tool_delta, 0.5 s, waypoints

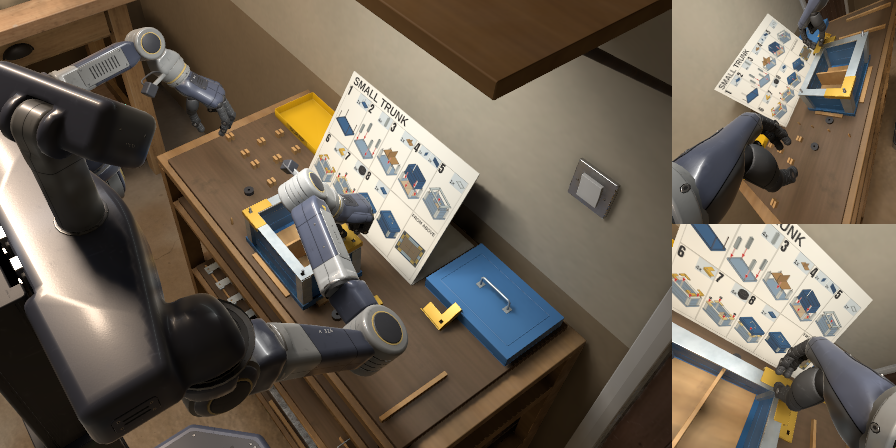R 25 1074 903, 0 100 4, 84 -2 53, 11, tips 15 35 123, 23 60 124, 6 63 124, -10 43 56, -22 42 51. L -286 1004 1152, 0 100 0, -100 0 7, 33, tips 15 -22 124, 24 -70 125, 6 -71 125, -10 -40 66, -21 -39 60. Base. Camera 1222, 0 76 65, 100 0 0

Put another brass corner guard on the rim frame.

R500500514500500500494t500504499i500497500m500498499r500500500l501499501 L500500500500500500501t500500500i500500500m500500500r500500500l500500500 B500500500
